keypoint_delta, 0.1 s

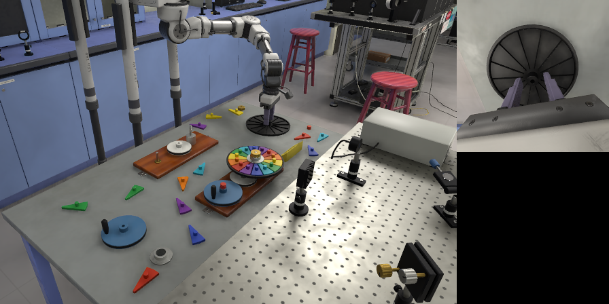R 184 662 1360, 0 100 0, -45 0 -89, 44. Base. Camera 693, 1 52 85, 100 -2 0

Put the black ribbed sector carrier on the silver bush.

R499507501500500499500500499 B500500500
